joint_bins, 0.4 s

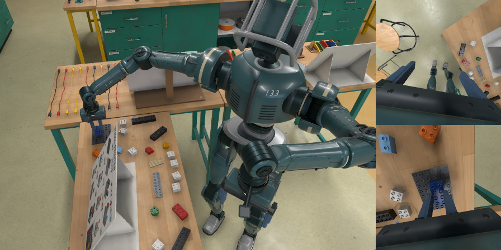R joints 48 84 -74 59 -79 66 -75, 327 -679 48, 0 2 -100, 73 -69 -1, 25. L joints 116 27 -101 73 -68 98 -135, 530 159 371, 0 0 -100, 0 -100 0, 110. Torso joints 490. Base. Camera 935 243 1044, -61 -39 -69, -55 84 1

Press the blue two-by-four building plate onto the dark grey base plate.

128 125 128 124 128 127 126 0 128 128 128 127 128 128 128 255 128 128 128 128
